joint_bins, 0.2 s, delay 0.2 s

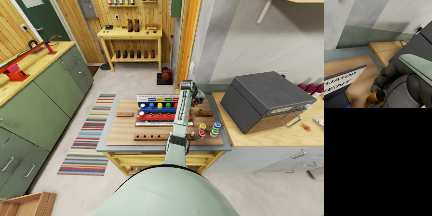R joints 7 37 82 -26 -91 40, 757 -159 1015, 0 0 -100, 60 -80 0, 21, tips 20 35 148, 31 74 150, 8 74 150, -14 51 67. Torso joints 703. Base. Head 7 49. Camera 108 10 1680, 65 8 -75, 12 -99 0

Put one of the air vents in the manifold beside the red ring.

122 128 128 125 126 132 13 128 128 128 128 128 128 128 128 128 128 128 128 128 128 128 128 128 128
